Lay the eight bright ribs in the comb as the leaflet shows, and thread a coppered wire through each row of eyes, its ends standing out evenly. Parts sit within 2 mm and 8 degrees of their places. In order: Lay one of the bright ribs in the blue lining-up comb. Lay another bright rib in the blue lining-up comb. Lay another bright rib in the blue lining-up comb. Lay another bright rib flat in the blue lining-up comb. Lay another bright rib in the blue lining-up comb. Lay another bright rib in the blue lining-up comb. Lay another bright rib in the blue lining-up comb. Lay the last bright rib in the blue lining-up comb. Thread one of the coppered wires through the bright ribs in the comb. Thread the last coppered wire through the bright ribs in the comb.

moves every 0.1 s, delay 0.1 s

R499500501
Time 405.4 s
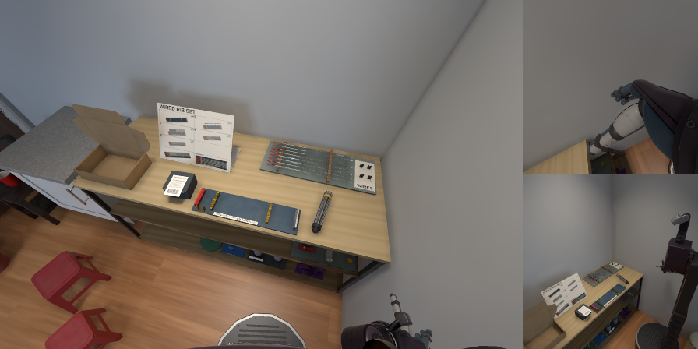C553 R587653262554548569565529430080t513490603i518589604m503590605r489590602l476588586e540611185 E502552

hold
Ri501500500r500491501l500498501
Rm501500500r500464495l502480506
Ri502500500m502500500r502446473l505455497
Rr502455456l506448474
Rl504465460
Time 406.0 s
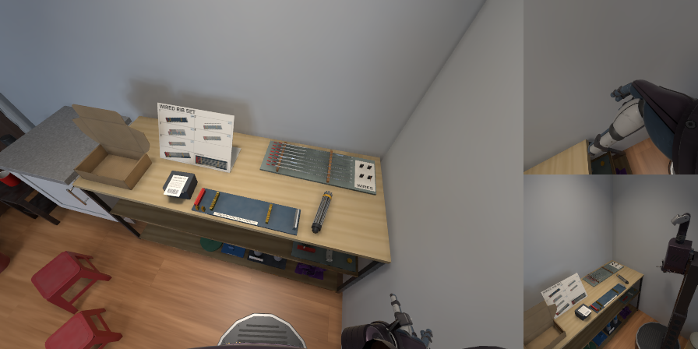C553 R587653262554548569565529430080t513490603i519589604m505590605r490544589l479556590e540611185 E502552

Rr501496480
Rl500499486
Rr500500498l501500498
Rr500501496l500501498e505500500
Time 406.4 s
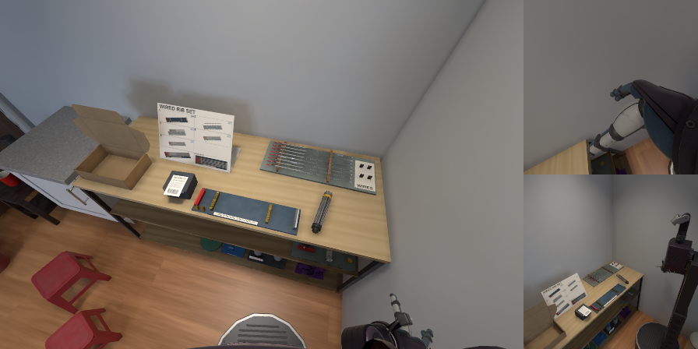C553 R587653262554548569565529430080t513489603i520589604m505590605r492533559l482532552e540611185 E502552

Rr500501497e513499500
hold
Rr500500499
hold
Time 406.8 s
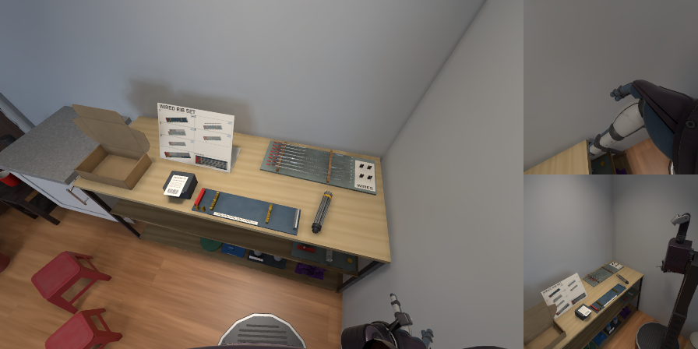C553 R587653262554548569565528430080t513489603i520589604m505590605r492534556l482533550e543611185 E502552

hold
B503501499
B514502497
B528504494
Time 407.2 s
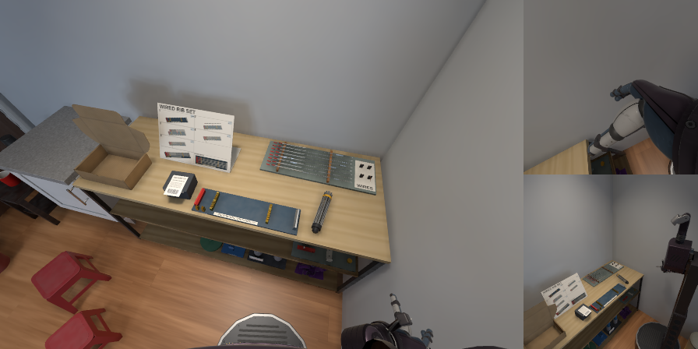C553 R587653262554548569565529430080t513489603i520589604m505590605r492534556l482533550e543611187 E502552

B542505491
B553507488
B560508487
B562509487
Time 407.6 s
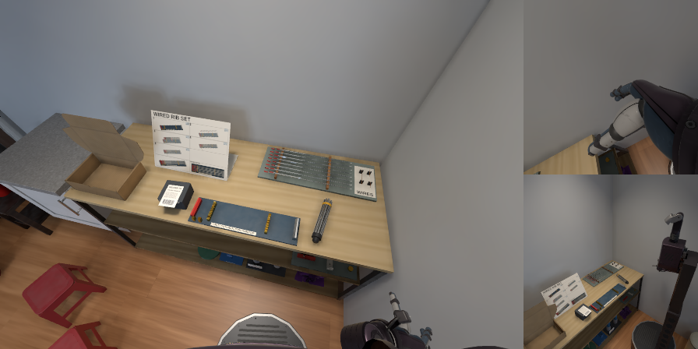C553 R587653263553548569565528430080t513489603i520589604m505590605r492534556l482533550e542611189 E502552

B559508487
B553507488
B542505490
B529504494
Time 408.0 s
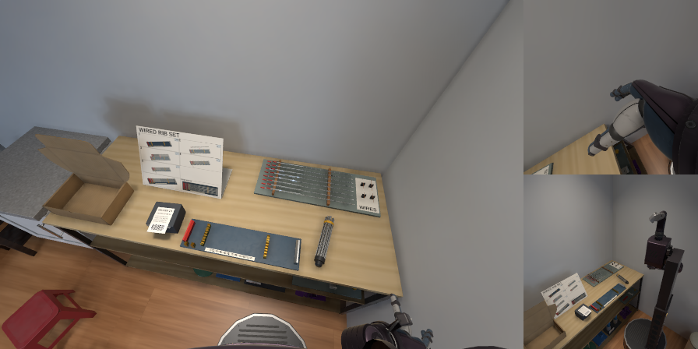C553 R587653261554548569565528430080t513489603i520589604m505590605r492534556l482533550e543610185 E502552

B515502497
hold
hold
hold
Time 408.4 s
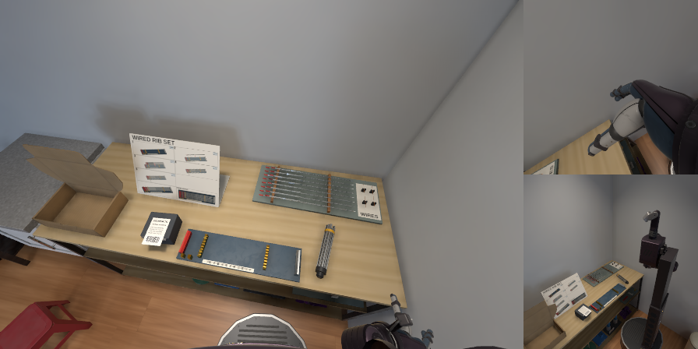C553 R587653261554548569565528430080t513489603i520589604m505590605r492534556l482533550e543610183 E502552

hold
hold
hold
hold
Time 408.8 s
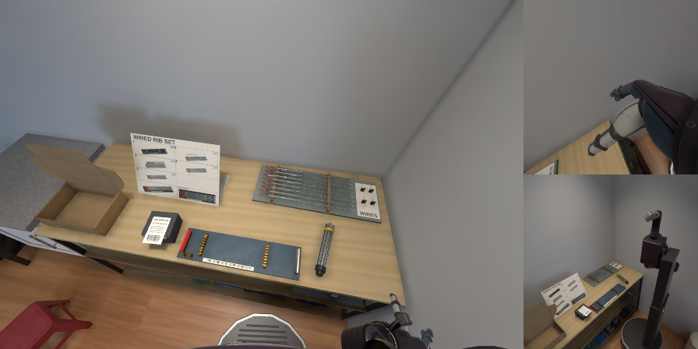C553 R587653262554548569565528430080t513489603i520589604m505590605r492534556l482533550e543611184 E502552

hold
R499500501
R499499505501499500500
R498497513503498499500
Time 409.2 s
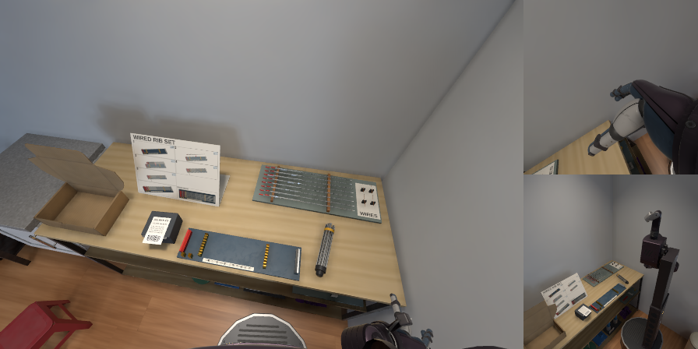C553 R587653262554548569565529430080t513489603i520589604m505590605r492534556l482533550e543611185 E502552

R497494522506496498500
R496490531510495497500
R495486540513493496500
R493481548516490495500e510513520
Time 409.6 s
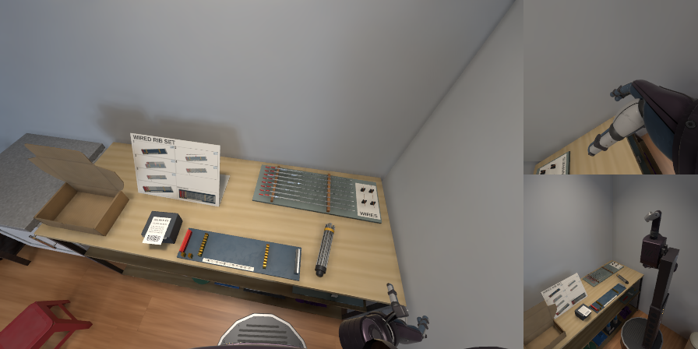C553 R586649271551539577570534437080t513489603i520589604m505590605r492534556l482533550e544614190 E502552

R490476556518488494500e514514525
R487469562521486493500e514515530
R484461567523485492500e514516535
R478452570526482492500e515515539
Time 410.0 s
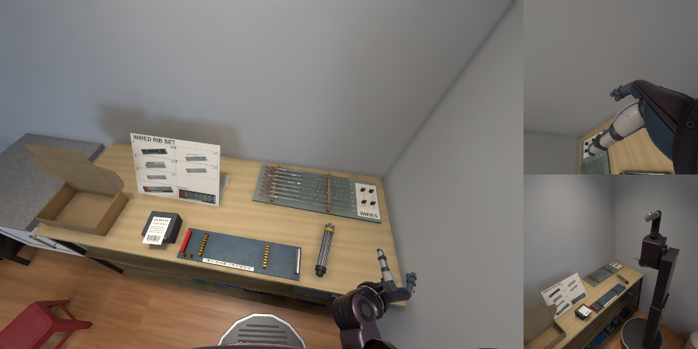C553 R582638294539513591582541459080t513489603i520589604m505590605r492534556l482533550e549621201 E502552

R473444571528480491500e517514543
R467436569529478489500e519511547
R461429566529476487500
R455423560529474485500
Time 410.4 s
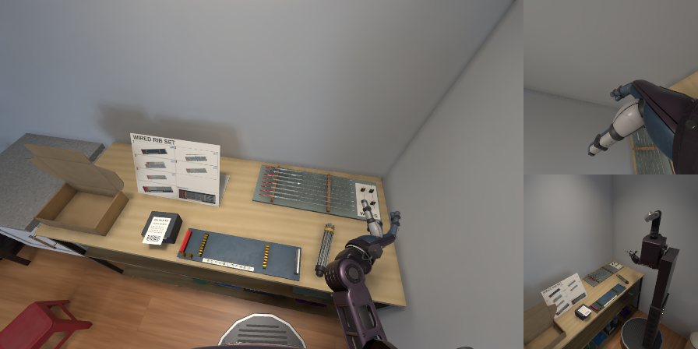C553 R570614322512473596593536499080t513489603i520589604m505590605r492534556l482533550e556625221 E502552

R449419552529473483500
R444417543528471481500
R439418534527471478500
R437423526524472475500
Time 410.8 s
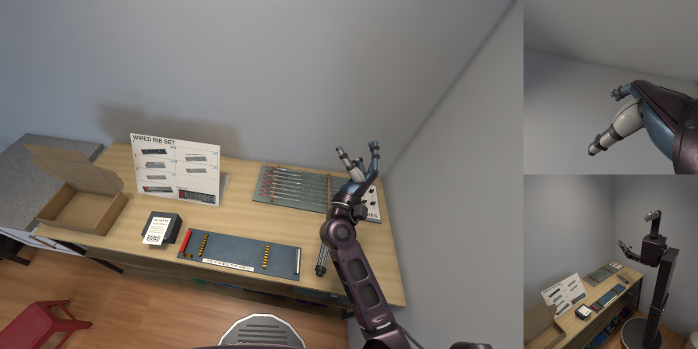C553 R549580341469441575590506543080t513489603i520589604m505590605r492534556l482533550e563624244 E502552

R437429518521473472500
R438436513518475468500
R442446509515479466500e529459556
R449455508512483464500e526454551
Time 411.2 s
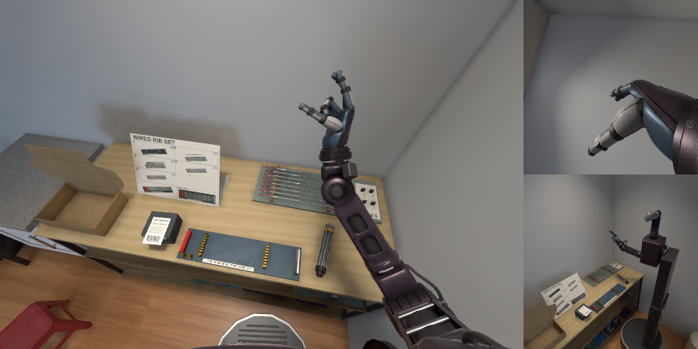C553 R522553348425446539564459566080t513489603i520589604m505590605r492534556l482533550e573611268 E502552

R457463510509489463500e525449545
R469469513506495462500e526443539
R480473517504501463500e525440532
R490476520501506466500e522439526
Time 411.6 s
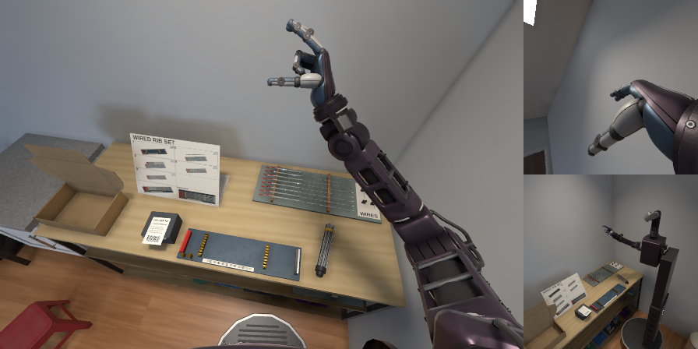C553 R506540352404487523526429566080t513489603i520589604m505590605r492534556l482533550e582590284 E502552

R496480522497508470500
R498487521493509474500e516441514
R496495518488509477500e512444510
R494505515484509480500e508446507
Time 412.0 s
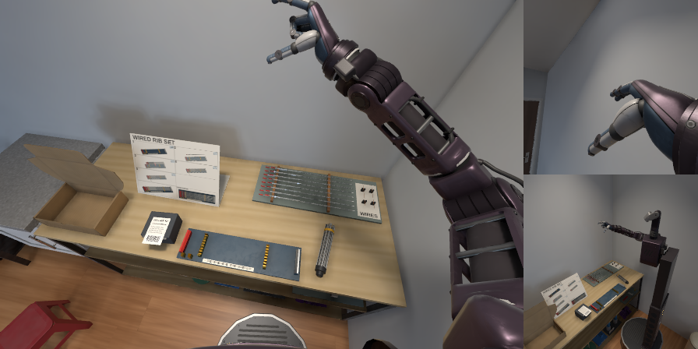C553 R505535361409526532504427568080t513489603i520589604m505590605r492534556l482533550e588567291 E502552

R495515513481509483500e504449505
R501521511479510485500e503452501
R508524509479512487500e503455498
R517522509481515488500e503458495
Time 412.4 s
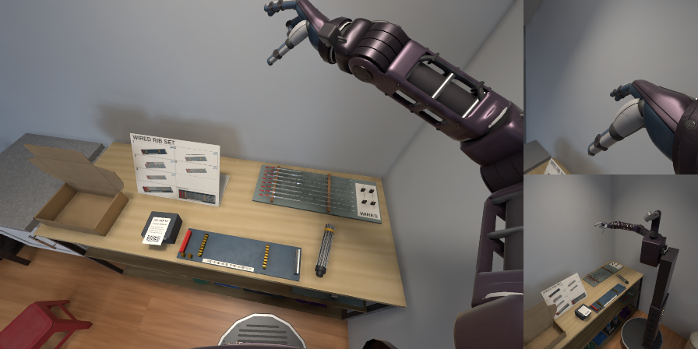C553 R505542367422553532499447585080t513489603i520589604m505590605r492534556l482533550e590548292 E502552

R525519509483517489500e502460493
R531516509485519491500e501462491
R536511508487520492500e501466490
R538507506490520493500e502472489
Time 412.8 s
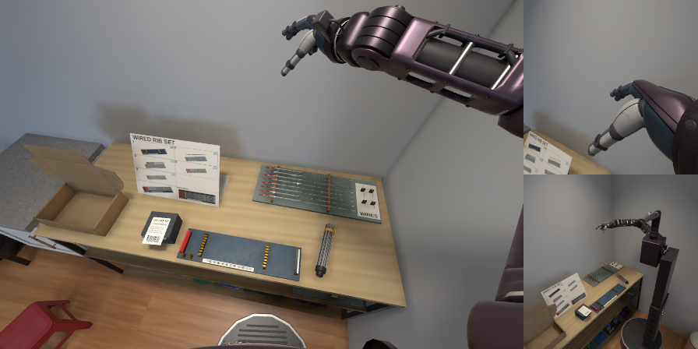C553 R517551371438570535516467593080t513489603i520589604m505590605r492534556l482533550e590533289 E502552

R539504504491519494500e502473488
R539502503493519495500e501475488
R537500501495518496500e501479489
R533499500496516497500e501483490
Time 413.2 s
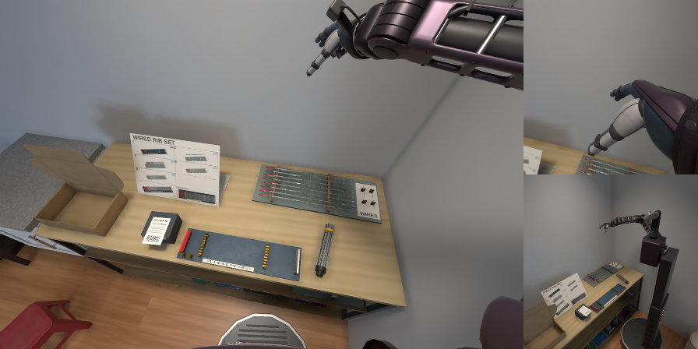C553 R533553373453578541538476589080t513489603i520589604m505590605r492534556l482533550e591524284 E502552

R529498499497514497500e501486491
R524497498497511498500e501489492
R519497498498509499500e501491493
R513498498499507499500e501493494
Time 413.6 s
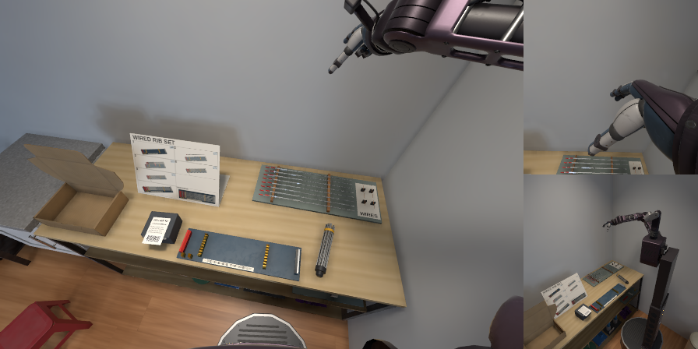C553 R545552373463581545553479582080t513489603i520589604m505590605r492534556l482533550e591519281 E502552

R507499498
hold
R499499499
hold
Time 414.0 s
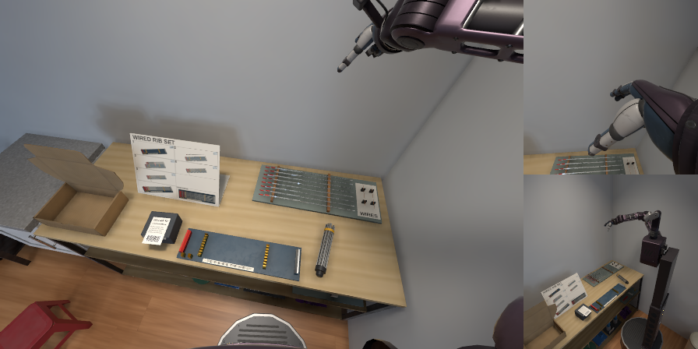C553 R549552373466582546557478580080t513489603i520589604m505590605r492534556l482533550e591518280 E502552

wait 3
R497498498
hold
hold
R498500498
hold
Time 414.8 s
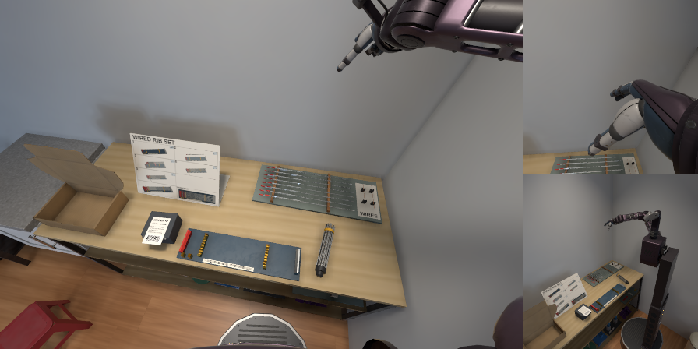C553 R548552373466582546557478580080t513489603i520589604m505590605r492534556l482533550e591518280 E502552

hold
hold
R499502499
R499505499e500506500
R499509499e500510499
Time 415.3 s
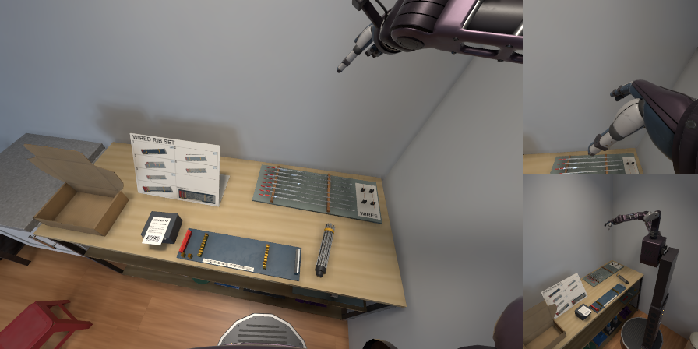C553 R548552373466582546557479580080t513489603i520589604m505590605r492534556l482533550e592518280 E502552

R498512499e500514499
R498516499e500517500
R498520499e500520500
R499523499e500523500
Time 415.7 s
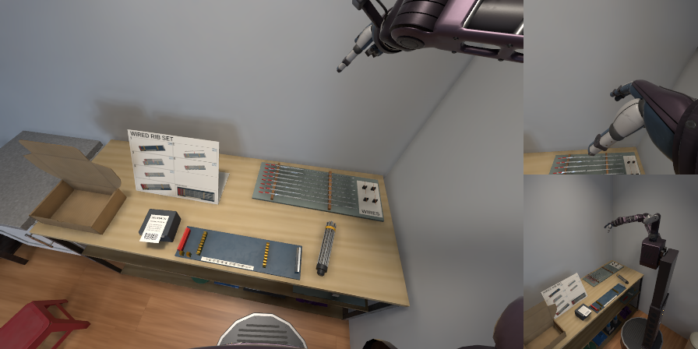C553 R548552373466582546557479580080t513489603i520589604m505590605r492534556l482533550e591518280 E502552

R499524499e501525500
R499528499e501527501
R498526499e501526501
R498525499e501524500
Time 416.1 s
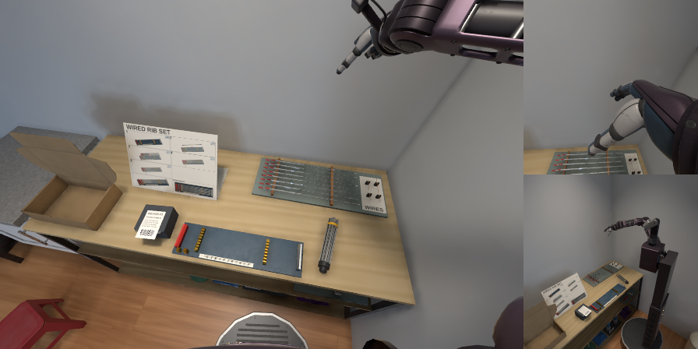C553 R548553373466582546557478580080t513489603i520589604m505590605r492534556l482533550e592519280 E502552

R498520499e500522500
R499522498e501522500
R499518498e501520499
R499519499e500520499
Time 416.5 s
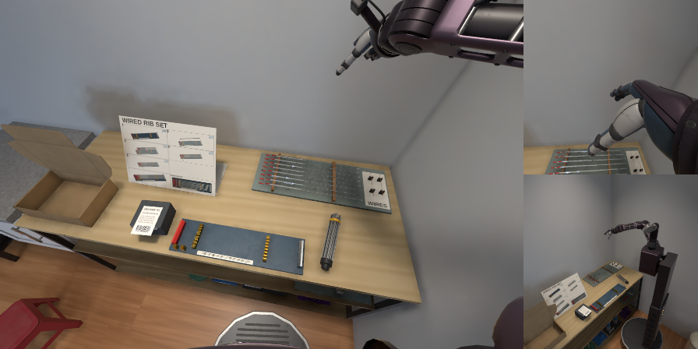C553 R548554373466582546557479580080t513489603i520589604m505590605r492534556l482533550e592519280 E502552

R499521499e500523500
R498522499e500524500
R498523499e500524500
R499523499e500524500
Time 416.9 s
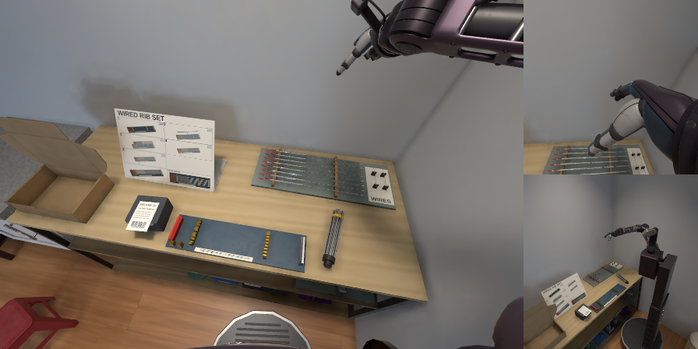C553 R548553373466582546557478580080t513489603i520589604m505590605r492534556l482533550e592518280 E502552

R499523499e501524500
R499521499e501523500
R499520499e500522500
R499522499e500523500
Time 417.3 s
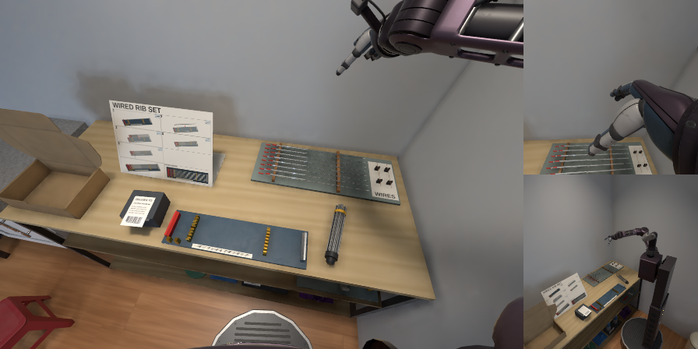C553 R548553373466582546557478580080t513489603i520589604m505590605r492534556l482533550e592519280 E502552

R498523499e500523500
R498522499e500523500
R498523499e500523500
R499522499e500523500
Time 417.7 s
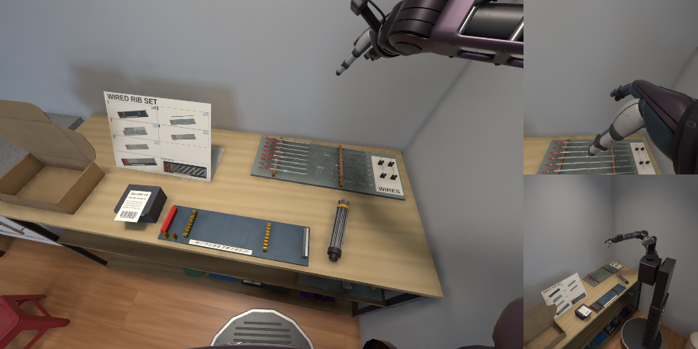C553 R548553373466582546557478580080t513489603i520589604m505590605r492534556l482533550e592519280 E502552

R499521499e500523500
R499521499e501523500
R499521499e501522500
R499521499e500521500
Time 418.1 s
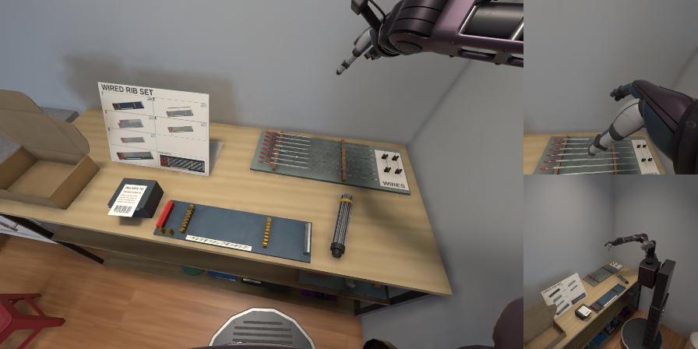C553 R548554373466582546557478580080t513489603i520589604m505590605r492534556l482533550e592519280 E502552

R499520499e500521499
R498521499e500523500
R498522499e500523500
R499522499e500523500
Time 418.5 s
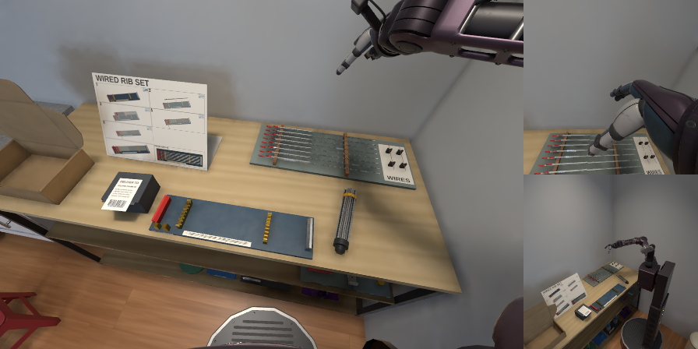C553 R548553373466582546557478580080t513489603i520589604m505590605r492534556l482533550e592519280 E502552

R499522499e501523499
R499522499e501524500
R499521499e500523500
R499523499e500524500
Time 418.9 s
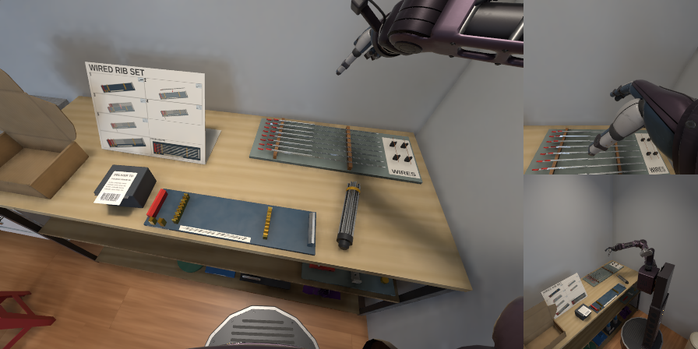C553 R548553373466582546557479580080t513489603i520589604m505590605r492534556l482533550e592519280 E502552

R499523499e500524500
R499523499e500524500
R499523499e500524500
R499522499e500524500
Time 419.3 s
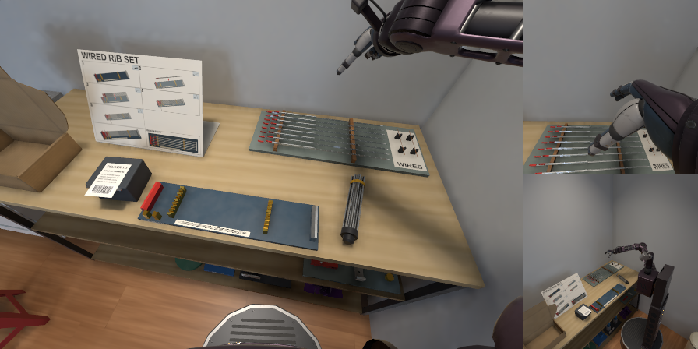C553 R549553373466582546557478580080t513489603i520589604m505590605r492534556l482533550e592518280 E502552

R498520499e500523500
R499516499e499520499
R499512499e500515499
R499509499e500511500
